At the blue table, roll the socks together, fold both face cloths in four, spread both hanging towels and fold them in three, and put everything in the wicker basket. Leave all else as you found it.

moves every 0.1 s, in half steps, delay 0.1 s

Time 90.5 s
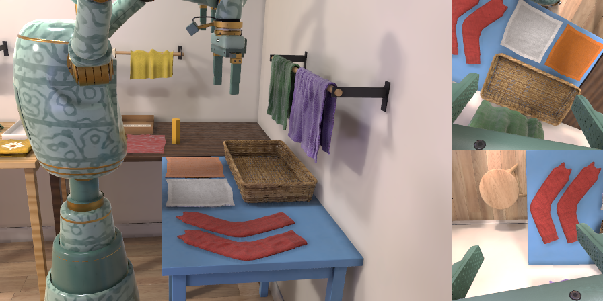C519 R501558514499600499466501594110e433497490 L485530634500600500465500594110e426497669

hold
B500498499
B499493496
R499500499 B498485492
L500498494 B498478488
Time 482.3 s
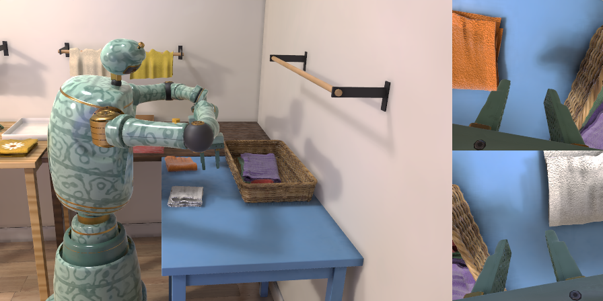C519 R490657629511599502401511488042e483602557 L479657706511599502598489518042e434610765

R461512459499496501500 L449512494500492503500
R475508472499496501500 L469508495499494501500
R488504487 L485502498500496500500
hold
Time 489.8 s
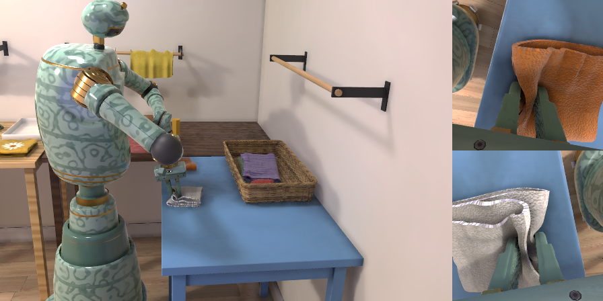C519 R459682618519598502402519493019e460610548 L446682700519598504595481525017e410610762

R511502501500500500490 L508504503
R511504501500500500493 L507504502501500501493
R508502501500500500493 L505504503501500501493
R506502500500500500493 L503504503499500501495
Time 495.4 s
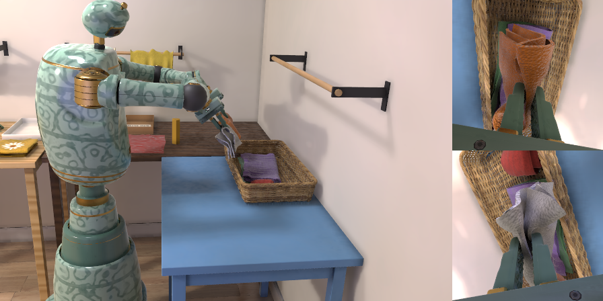C519 R505629663564577499424564502012e476579591 L504628710564577499577436498010e421592764

R500498500
hold
Re501506501 L499496499
R499496499e504508502 Le503502503
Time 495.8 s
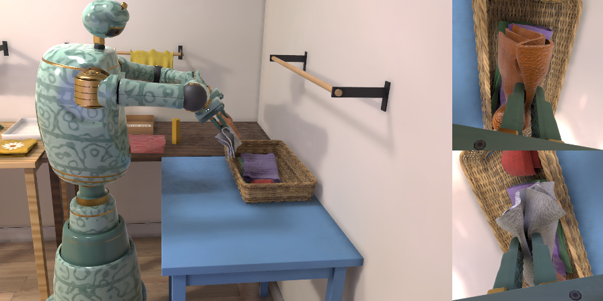C519 R505629663564577499423564502012e476580591 L504629710564577500577436498010e421592764

Re506508500 Le504506504
Re507508502 Le505512506
Re510510502 Le508516506
Re511510504 Le508518506
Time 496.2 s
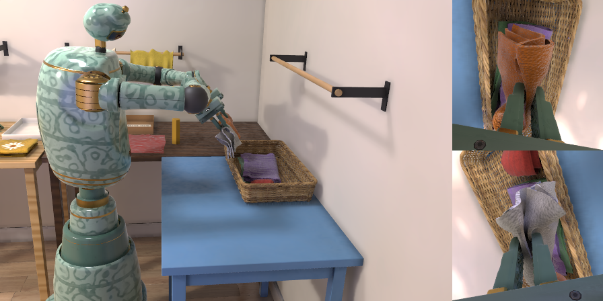C519 R505628662564577499423564502012e477582591 L504628710564577499577436499010e422594765

Re511510504 L500496500e511520506
Re511510504 Le511522506
R497498500e511512504 Le512524505
Re511510504 Le512522505
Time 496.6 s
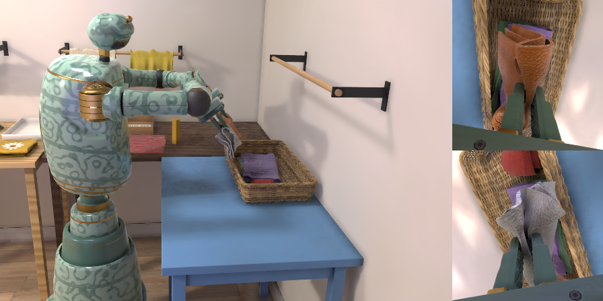C519 R505628662564577499423564502012e479584591 L504628710564577499577436499010e424597766

Re511510504 Le512522505
Re511508504 Le512522505
Re511508504 Le514522504
Re510508505 L499500499e514522504
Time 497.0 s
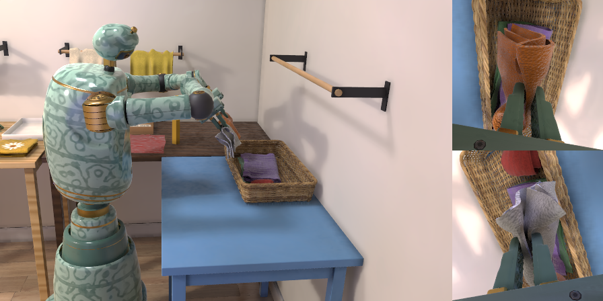C519 R505628662564577499423564502012e482586591 L504628710564577499577436499010e427603767

R499500499e508508503 Le514520504
Re508506503 L500500500e511516504
Re505506503 Le508512503
Re503504503 Le505510503
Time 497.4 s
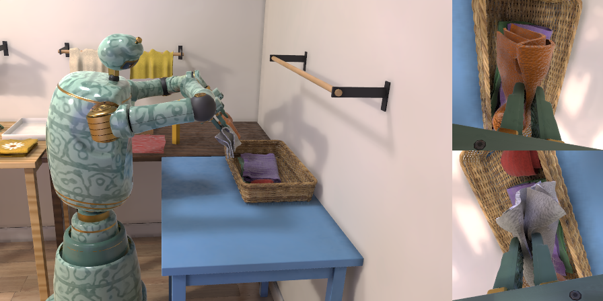C519 R505628662564577499423564502012e483588592 L504628710564577499577436499010e429606767

R499500501 L497500500
hold
hold
hold
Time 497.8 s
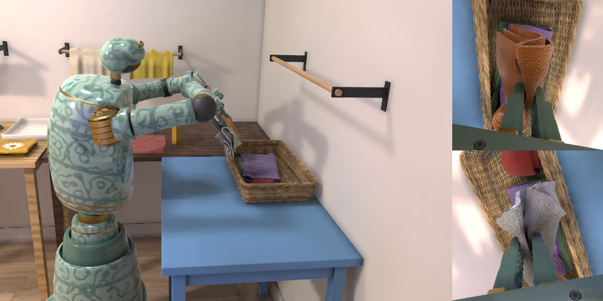C519 R505628663564577499424564502012e484588592 L504628710564577499577436499010e430607768

hold
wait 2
R501498499 L501498499
R508500501499500496500 L510500499500502497500
R518502505 L521500500500502494500
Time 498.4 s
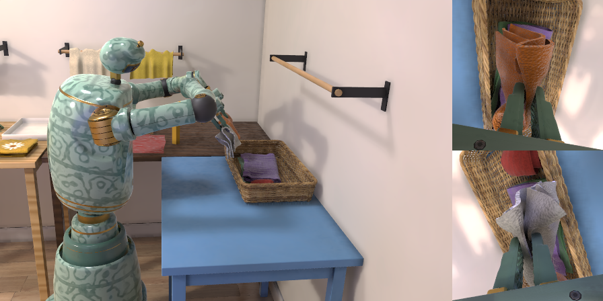C519 R505628663564576499424564502012e484588592 L504628710564577499577436499010e430607767

R535504512499500493500 L538502501499500493500
R550504514 L555504502499500493500
R563506517499500493500 L569508500499500493500
R570508518501500492500 L578508500499500493500
